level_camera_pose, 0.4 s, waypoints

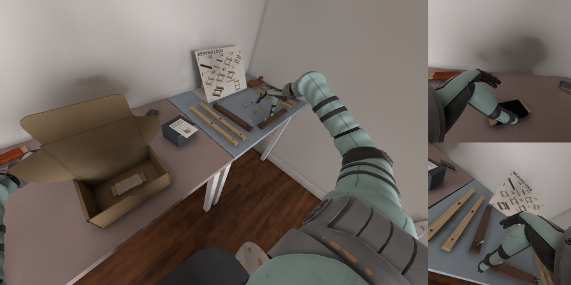R 273 350 563, -12 99 4, -47 -9 88, 81, tips 13 -10 103, 18 89 104, 3 90 105. L -498 469 314, 47 55 69, 79 8 -60, 74, tips 13 4 104, 18 -82 105, 3 -82 105. Base. Camera 531, 8 73 68, 99 -11 0
R568588391488599504453491588081t500500500i500500500m500500500 L376617328547555569579508440074t500500500i500500500m500500500 B500500500

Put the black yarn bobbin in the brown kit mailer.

R568587391 L376618329546555569580509440074
